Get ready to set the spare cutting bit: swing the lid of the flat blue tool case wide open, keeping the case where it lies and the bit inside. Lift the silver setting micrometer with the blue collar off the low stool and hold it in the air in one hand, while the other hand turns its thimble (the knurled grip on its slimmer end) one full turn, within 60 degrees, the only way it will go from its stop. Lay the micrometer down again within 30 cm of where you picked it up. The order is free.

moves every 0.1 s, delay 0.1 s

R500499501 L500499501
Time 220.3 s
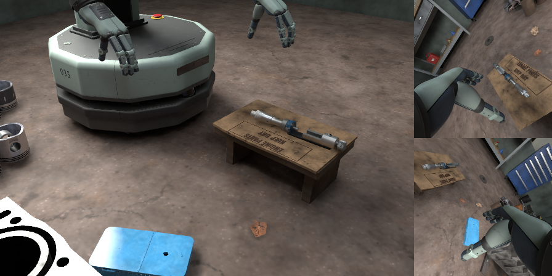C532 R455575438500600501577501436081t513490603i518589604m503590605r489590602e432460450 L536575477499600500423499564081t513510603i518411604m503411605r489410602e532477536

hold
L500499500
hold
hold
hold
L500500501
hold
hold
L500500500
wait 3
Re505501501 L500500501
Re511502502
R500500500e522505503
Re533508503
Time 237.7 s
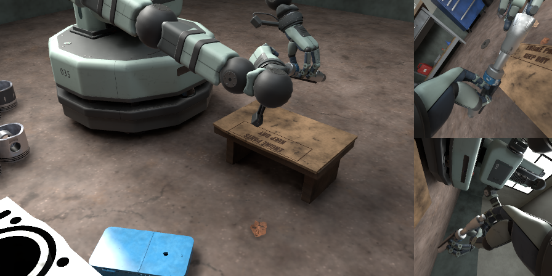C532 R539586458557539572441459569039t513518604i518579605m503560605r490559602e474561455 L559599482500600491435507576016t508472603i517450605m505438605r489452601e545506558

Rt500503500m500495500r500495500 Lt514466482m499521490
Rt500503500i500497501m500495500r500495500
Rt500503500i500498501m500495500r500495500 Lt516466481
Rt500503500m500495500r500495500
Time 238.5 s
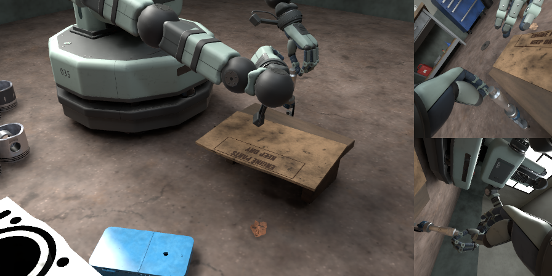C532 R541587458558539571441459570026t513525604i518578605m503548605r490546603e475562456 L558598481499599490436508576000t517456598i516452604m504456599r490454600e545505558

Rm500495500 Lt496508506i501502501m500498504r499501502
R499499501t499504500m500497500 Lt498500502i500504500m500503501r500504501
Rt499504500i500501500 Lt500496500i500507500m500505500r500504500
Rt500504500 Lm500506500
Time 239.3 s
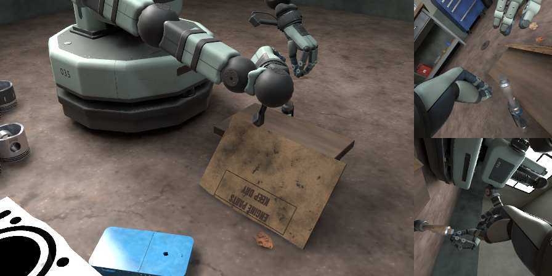C532 R541587458558540571442459570015t513534605i518580606m503542605r490543602e475562456 L558598481499599490436507576000t512464604i518456606m504456605r490457602e545505558

Rt501505498i500496500m500498499r500512500 Lt501491497i500507497m500500499
Rt500502500i500499500m500499500r500498500 Lt502497499i502503499m500499500
Ri500496500m500500501r500494500 Lt502497499i502502499
Ri500496500r500494499
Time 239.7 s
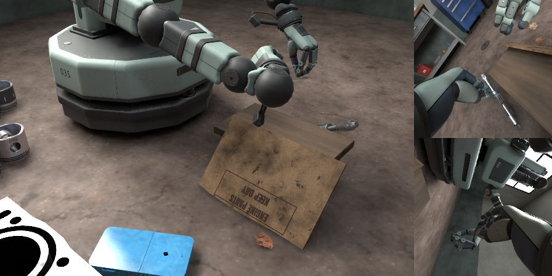C532 R541587458558540571442459570011t513536604i518577606m503541605r489551603e475562456 L558598481499599490436507576000t511462604i517457606m503456605r490457602e545505558

Rr500496499
Ri500496500m500500499
Ri500496500 Lt501498499
Ri500496500 Li500503499
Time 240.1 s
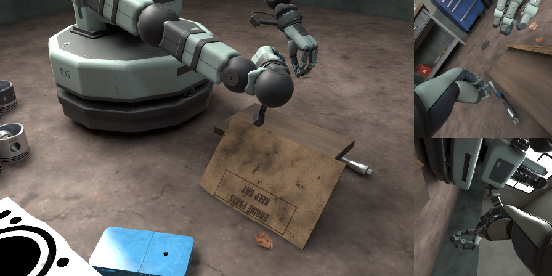C532 R541587458558540571442459570009t513536605i518573606m503542606r489543602e475562456 L558598481499599490436507576000t511463604i518456606m503455605r490457602e545505558

Ri500496500
Ri500495500
Ri500495500
Ri500495500
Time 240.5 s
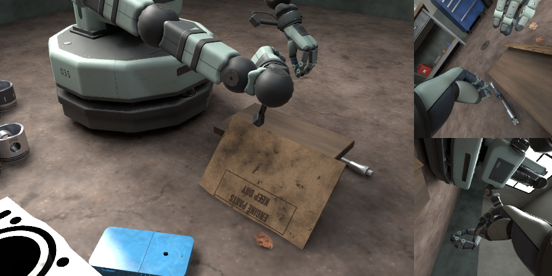C532 R541587458558540571442459570007t513536605i518568606m503542605r489542602e475562456 L558598481499599490436507576000t511463604i519456606m503455605r490457602e545505558

Ri500495500 Lt501497499
Ri500494500
Ri500494500
Ri500494500
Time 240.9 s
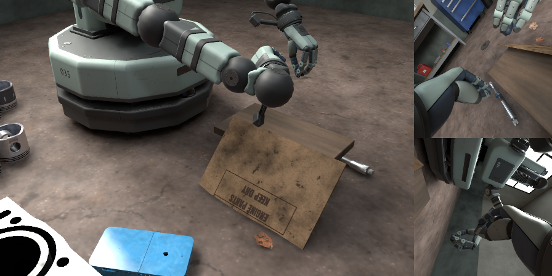C532 R541587458558540571442459570003t513536605i518562606m503542605r489542602e475562456 L558598481499599490436507576000t512463604i519456606m503455605r490457602e545505558

Rt500498500i500491500m500503500r500504500
R494494495502501502500t500492500m500508500r500508500 L498500497499494503500t501501500i500501500m500498500r500498500
R487487486505503506500t500489500i500498500m500511500e481500482 L495500492497487507500t501510501i501492501m500491501r500491500
R478480478507506509500t500487500i500505500m500512500r501509500e464501467 L492501488496480511500t500518501i500484501m500487501r500484500
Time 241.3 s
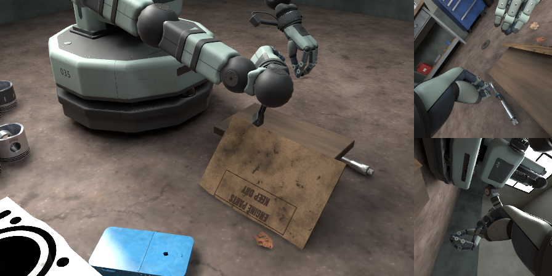C532 R539585456558540571444456570005t513533605i518552606m503547605r489547602e472561452 L558598480497599489431506572000t512464604i519456606m503455605r490456602e544506556

R471476474509509511500t500487500i500509500m500512500r500509500 L491502485495473515500t500518501i500484500m500486501
R465478474509512513500t500487500i500511500m500512500r500513500 L490502484495470516500t500512500i499489499m500491500r500491500
R461483478508513513500t500488500i500511500m500512500r500511500 L489502484495471516500i499495499r500495500
R457486481507515513500m500508500r500511500 L489502484494471516500t501501500
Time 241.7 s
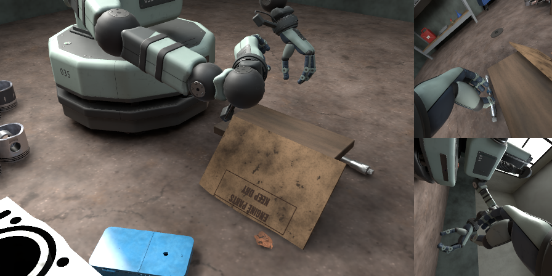C532 R526577445561542567464439571032t513517605i518562606m503562605r489559602e445559436 L553599473481596477408491539029t512481605i518440606m503440606r490441602e541510548

R453489484506517513500 L489503484494470516500
R450491485505519514500 L488505483495469516500
R450492486506519514500 L487508482495469516500
R451491486506519514500 L487512482494470516500
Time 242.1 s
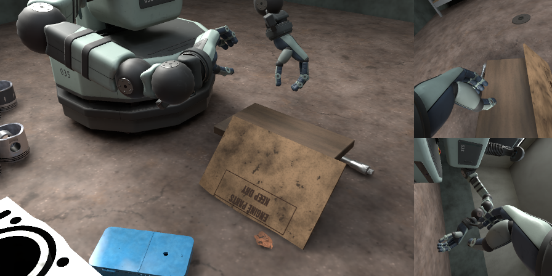C532 R508573438568548555493429570044t513511605i518567606m503568605r490567602e420554431 L548601466473589462404472502030t513482605i518439606m503439605r490439602e539515542

R452491485505518514500 L486515481494470516500
R456492487505516512500 L485516480494470516500
R464494489504514510500 L485517480494470516500
R477495493502509507500 L486516482495472515500
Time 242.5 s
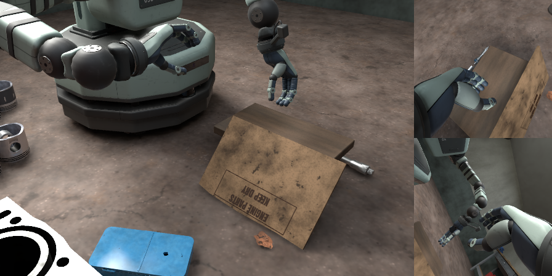C532 R488570431570558541527425561044t513511605i518567606m503568605r490568602e392547436 L542607457475578443422448464030t513482605i518439606m503439605r490439602e536525533

R491497498 L488513485496477512500
L493508491497486508500
R500499500500500500500 L497502497
L500499499499499500500
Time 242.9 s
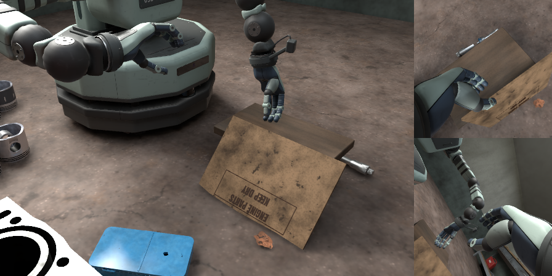C532 R482569429570562536536426557044t513511605i518567606m503568605r490568602e385546440 L537612450482570431449434445030t513482605i518439606m503439605r490439602e532534528

L500499500
hold
R500499501
hold
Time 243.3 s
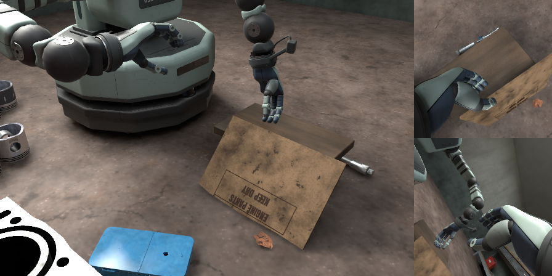C532 R482569429570562536536426557044t513511605i518567606m503568605r490568602e385546440 L537612450483570431450433445030t513482605i518439606m503439605r490439602e532534528

L500500500
L498503498
L496506495
L495509493
L494511493
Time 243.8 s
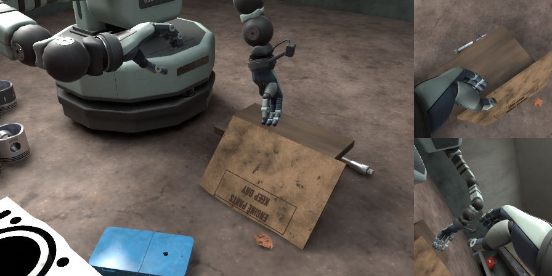C532 R482569429570562536536426557044t513511605i518567606m503568605r490568602e385546440 L536614448483570431450433445030t513482605i518439606m503439605r490439602e531535526

L494510493
L493510493
L495508495
L496505497
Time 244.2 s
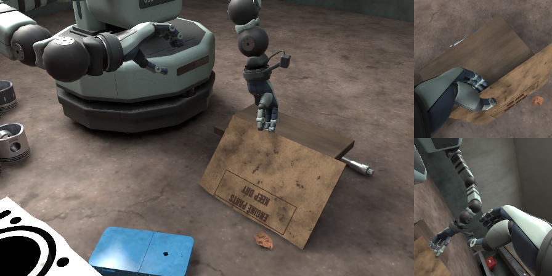C532 R482569429570562536536426557044t513511605i518567606m503568605r490568602e385546440 L533619445483570431450433445030t513482605i518439606m503439605r490439602e526540523

L498502498
hold
hold
Lt500497500i500503500m500502500r500502500
Lt500494500i500506500m500505500r500505500
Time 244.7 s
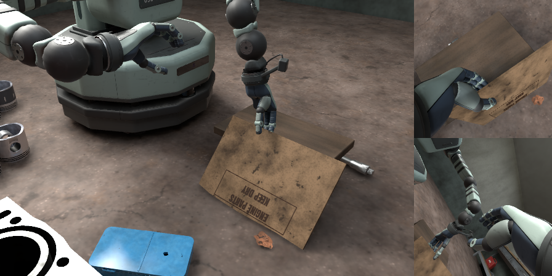C532 R482569429570562536536426557044t513511605i518567606m503568605r490568602e385546440 L533620444483570431450433445029t513481605i518439606m503440605r490440602e525541522

Lt500494500i500506500m500505500r500505500
Lt500494500i500506500m500505500r500505500
Lt500495500i500506500m500505500r500505500
Lt500495500i500506500m500505500r500505500
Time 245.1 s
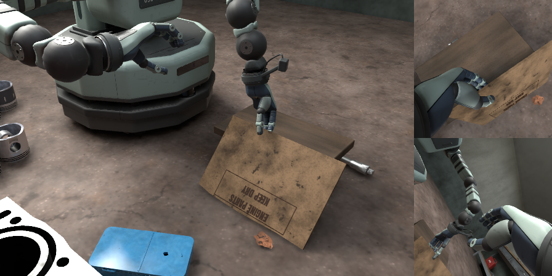C532 R482569429570562536536426557044t513511605i518567606m503568605r490568602e385546440 L533620444483570431450433445017t513475605i518446606m503445605r490445602e525541522

Lt500495500i500507500m500505500r500506500
Lt500495500i500507500m500506500r500506500
Lt500495500i500507500m500506500r500506500
Lt500495500i500506499m500506500r500506500
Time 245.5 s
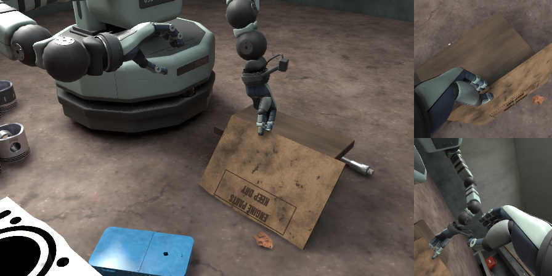C532 R482569429570562536536426557044t513511605i518567606m503568605r490568602e385546440 L533620444483570431450433445005t513470605i518453606m503451606r490452603e525541522

Lt500499500i499502499m500506500r500505500
Lt500493497i499505498m500501499r500503499
Lt501486495i499507497m500501498r500502499
Lt501481492i499510496m501502497r500502499
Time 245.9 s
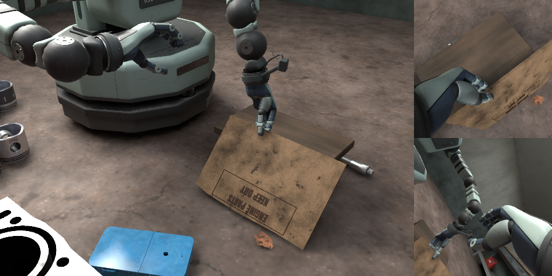C532 R482569429570562536536426557044t513511605i518567606m503568605r490568602e385546440 L533620444483570431450433445002t513470605i518455606m503455605r489456603e525541522

Lt501483493
L501501502t501484494
L503501504500500501500r501503499
L506497510497500503500
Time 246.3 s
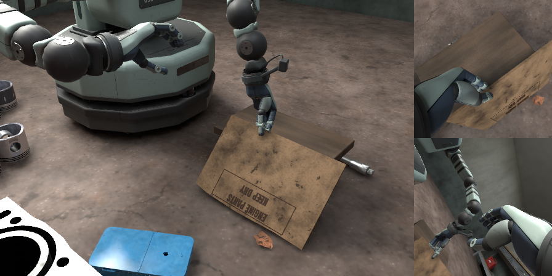C532 R482569429570562536536426557044t513511605i518567606m503568605r490568602e385546440 L533621445483570431450433445001t513469605i517455606m504455605r489456603e525541522

L509492517494500505500
L513490525492500507500
L514492530491500509500
L515495533490500509500
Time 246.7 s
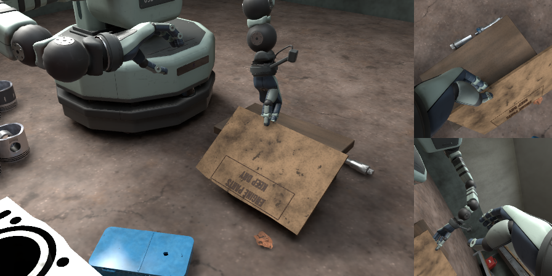C532 R482569429570562536536426557044t513511605i518567606m503568605r490568602e385546440 L538618453477562425456424452001t513469605i517455606m504455605r489455603e538538532

L515498534491500509500e538508551
L515503534492500508500
L516507534492500507500
L516509532494500506500
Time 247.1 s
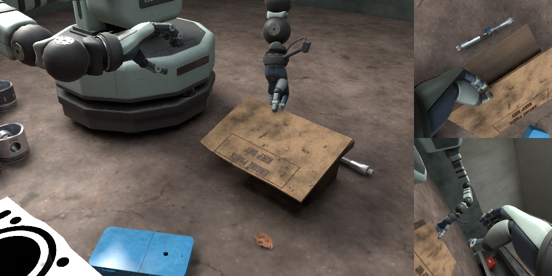C532 R482569429570562536536426557044t513511605i518567606m503568605r490568602e385546440 L545618469470546416467413464001t513468605i517455606m504454605r490456603e558542559

L515511530495500505500
L513510525496500504500
L511509519498500503500
L506504510i500511496m500503499r500504498
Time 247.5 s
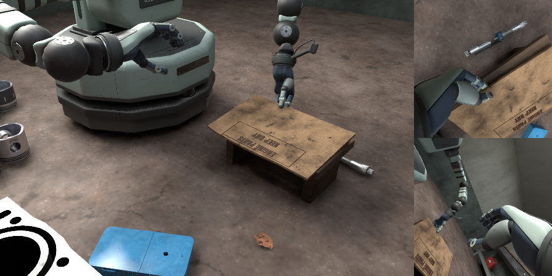C532 R482569429570562536536426557044t513511605i518567606m503568605r490568602e385546440 L551622480467538414472409470001t513468604i517454606m504455605r489455603e562545572

hold
L500501501500500500500
hold
hold
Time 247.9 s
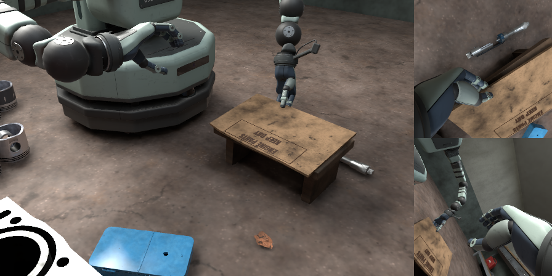C532 R482569429570562536536426557044t513511605i518567606m503568605r490568602e385546440 L551622480467538414473409470001t513468605i519454606m504455605r489456603e562546573

Lt500489496i499508497m500501499r501503499
Lt500497499i500502499m500501500r500501500
Lt500501500i500499500m500499500r500499500
hold
Li500499500m500498500r500499500
Lt500500499i500499500m500497500r500498500
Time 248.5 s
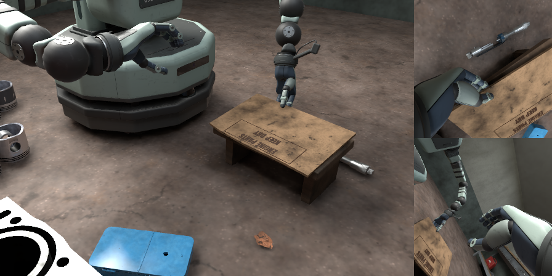C532 R482569429570562536536426557044t513511605i518567606m503568605r490568602e385546440 L552622481467538414473409470004t513471605i519453606m504455605r489455603e562546573

Lt500503500i500497500m500495500r500496500
Lt500507499i500492499m500490500r500492499
Lt500508500i499493499m500488501r499489500
Lt500503500i499495499m499489501r500489500
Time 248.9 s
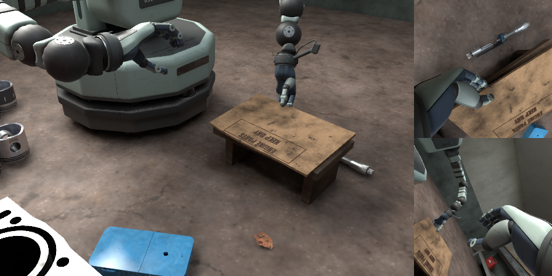C532 R482569429570562536536426557044t513511605i518567606m503568605r490568602e385546440 L552622481467538414473409470013t513474604i519449606m504450604r489453601e562546573

Li499499500m499491501r500491501
Lt500498500r501492501
L500502501m499494502
L504503505
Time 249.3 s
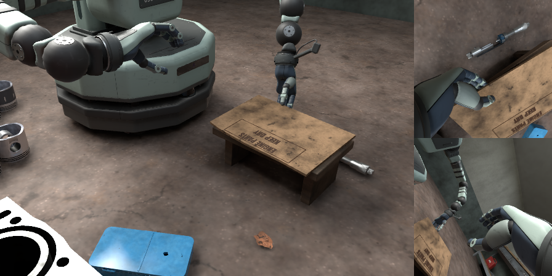C532 R482569429570562536536426557044t513511605i518567606m503568605r490568602e385546440 L552622481467538414473409470019t513476604i518446606m503444604r490446601e562545573

L509504511r500494501
L514504517m500498502r500495502
L519500518501501498500t499503500i500497500m501501500r500498500
L524499512507502492500t499507500i500493500m501499499r500498500
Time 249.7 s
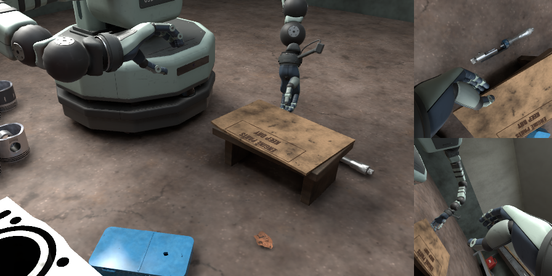C532 R482569429570562536536426557044t513511605i518567606m503568605r490568602e385546440 L556623486467539414472409470020t513476604i518446606m503440606r490440603e562546577

L527500504514504485500t500510500i500490500m500495499r499495499
L530504497520506477500t500512500i500489500m500491500r500492500
L533510492524507472500i500491500m500492500r500493500
L531517486526507471500i500495500r500495500
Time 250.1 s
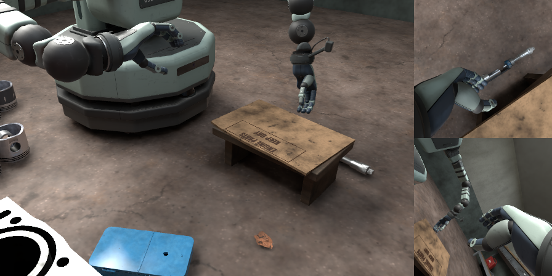C532 R482569429570562536536426557044t513511605i518567606m503568605r490568602e385546440 L569626488476565428447429453039t513486604i518435606m503435605r490434602e560539568

L527521481525506471500
L520520481521505475500
L513515485516504481500
L506509491509503489500
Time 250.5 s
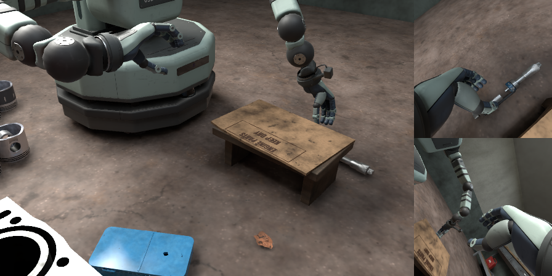C532 R482569429570562536536426557044t513511605i518567606m503568605r490568602e385546440 L582636481503591459422477442046t513490604i518432606m503431605r490431602e541547534

hold
hold
hold
L497507498500499502500t500497500i500502500m500502500r500502500
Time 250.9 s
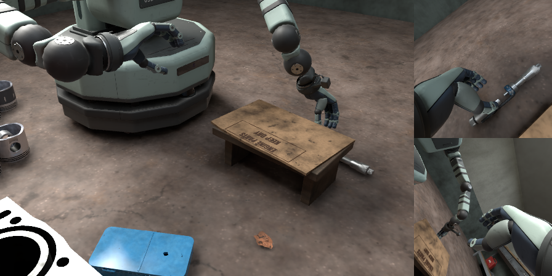C532 R482569429570562536536426557044t513511605i518567606m503568605r490568602e385546440 L582637480506592462421481442046t513490604i518432606m503431605r490431602e539549532

L495514495502499503500t500496500m500501500r500503500
L494520494503500504500t501486498i500507499m500504499r500503500
L494522495502500503500t500499500i500502500m500502500
L496522497501500502500
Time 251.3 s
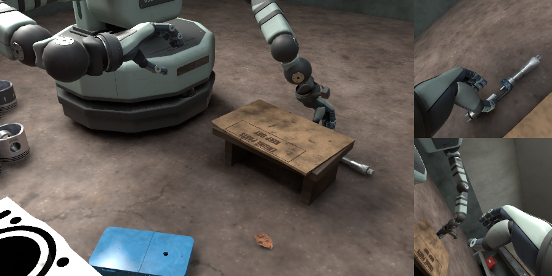C532 R482569429570562536536426557044t513511605i518567606m503568605r490568602e385546440 L580644478502593464422479441035t513482604i518436605m503434605r490433602e534556529

L498518498
L498514499
L498510499
L499505500
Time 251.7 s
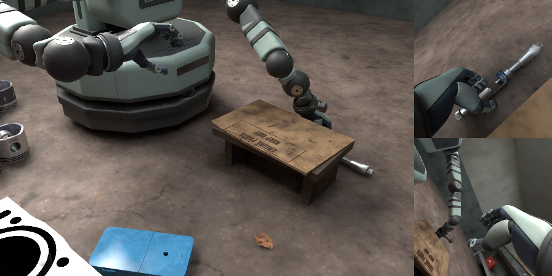C532 R482569429570562536536426557044t513511605i518567606m503568605r490568602e385546440 L579652477501594465422478441039t513486604i518435606m503434605r490434602e525568526

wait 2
Lt500499500i500502500m500502500r500502500
Lt500496500i500506500m500505500r500505500
hold
Lt500496500i500506500m500505500r500505500
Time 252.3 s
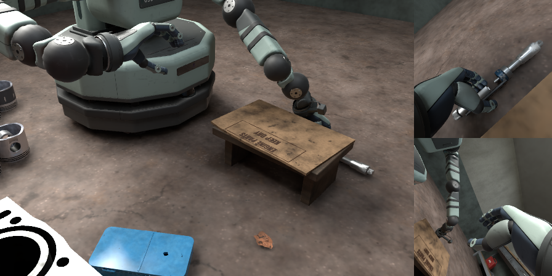C532 R482569429570562536536426557044t513511605i518567606m503568605r490568602e385546440 L579653477501594465422478441037t513486604i518437606m503436605r490436602e523571526

Lt500496500i500506500m500505500r500505500
Lt500496500i500506500m500505500r500505500
Lt500496500i500506500m500505500r500505500
Lt500496500i500506500m500501500r500505500
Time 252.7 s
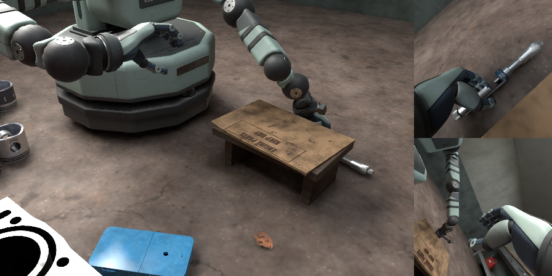C532 R482569429570562536536426557044t513511605i518567606m503568605r490568602e385546440 L579653477501594465422478441025t513481604i518445606m503442605r490442602e523571526

Lt500496500i500506500m500499500r500505500
Lt500498500i500507500r500505500
Lt500494498i500505498m500503499r500501500
Lt502479493i499511495m500508498r500503499
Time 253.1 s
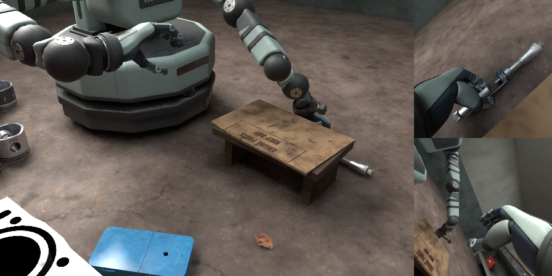C532 R482569429570562536536426557044t513511605i518567606m503568605r490568602e385546440 L579653477501594465422478441020t513479605i518451606m503443605r490447603e523571526

Lt504466485i499517491m500511496r500505498
Lt504466483i499518490m500510496r501506498
Lt504467484i499519491
Lt504467484
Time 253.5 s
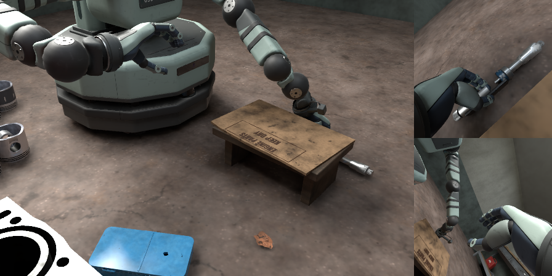C532 R482569429570562536536426557044t513511605i518567606m503568605r490568602e385546440 L579653477501594465422478441012t513475604i519453605m503447604r489448602e523571526

Li499519491m501510497
L500500501
hold
hold
